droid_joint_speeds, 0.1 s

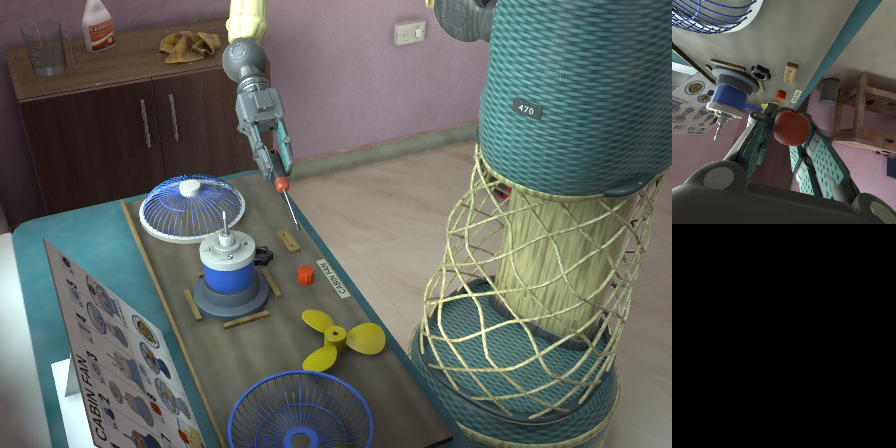R joints 166 63 -13 131 15 -20 66, 569 -298 138, 40 76 -51, -88 47 1, 28. Torso joints 556. Camera 1384 551 864, -61 -53 -59, -66 75 2

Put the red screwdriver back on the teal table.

[-0.26, 0.52, -0.16, -0.18, 0.47, -0.39, -1.10, 0.83, 0.000]
